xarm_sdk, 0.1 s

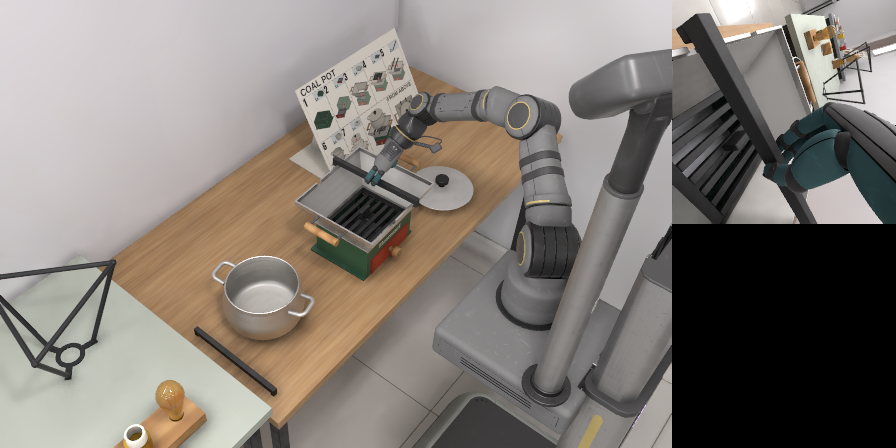R 551 -97 196, 38 4 -92, -5 100 2, 7, tips 13 29 104, 18 48 105, 4 49 105. Base. Camera -235 952 1396, 46 -52 -72, -76 -65 0
arm.set_servo_cartesian([551.2, -97.3, 196.0, 178.8, 22.4, -177.4])
arm.set_gripper_position(75)
arm.move_thumb(13.0, 28.8, 104.0)
arm.move_index(18.0, 48.4, 105.0)
arm.move_middle(4.4, 48.7, 105.2)
base.move(0.0, 0.0, 0.0)

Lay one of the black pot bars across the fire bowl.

arm.set_servo_cartesian([550.3, -97.7, 187.1, 178.8, 22.7, -177.4])
arm.set_gripper_position(0)
arm.move_thumb(13.9, 42.8, 99.0)
arm.move_index(17.2, 39.2, 101.5)
arm.move_middle(3.6, 43.3, 103.0)
base.move(-0.1, 0.2, 0.0)
